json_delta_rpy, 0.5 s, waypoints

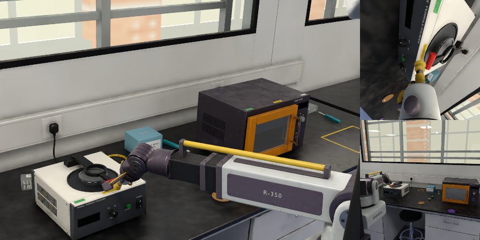R 718 215 163, 64 0 -77, 68 46 57, 40. Camera -461 1000 954, 70 -61 -37, -64 -77 6

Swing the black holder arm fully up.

{"arm": {"position": {"x": 23.9, "y": -4.0, "z": -22.4}, "rotation": {"roll": 0.0, "pitch": 0.0, "yaw": 0.5}}}
